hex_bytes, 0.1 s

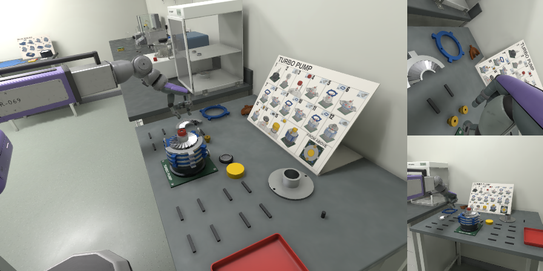R -118 390 775, 14 94 -31, 89 2 46, 12, tips 15 26 122, 15 69 123, 6 36 86, -9 31 78, -18 32 70. Base. Camera 516, -6 54 84, 99 11 0

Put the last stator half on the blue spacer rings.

9278528098077FE828DF1800800800800800800800800800800800800800800800800800800
